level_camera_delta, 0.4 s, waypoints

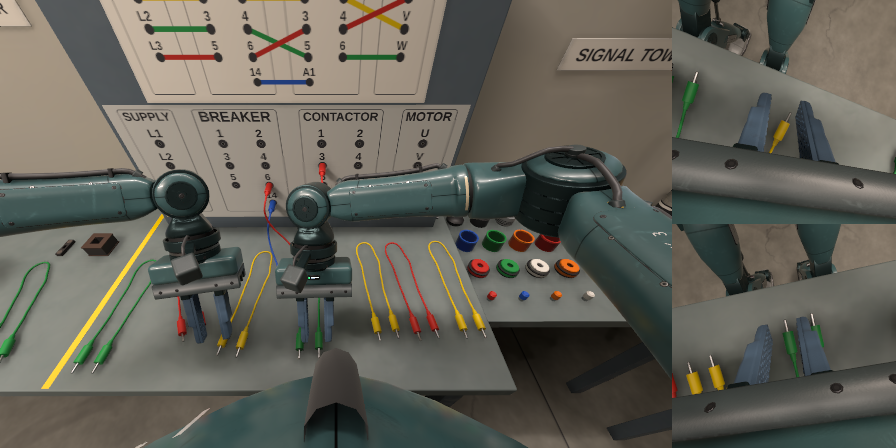R -31 430 194, 1 86 -50, -100 0 -3, 26. L -184 399 183, 8 87 -49, -99 0 -17, 26. Base. Head 0 44. Camera 493, 0 69 72, 100 0 0

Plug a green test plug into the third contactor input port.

R500518516501492500500 L500518508500508500500 B500500500
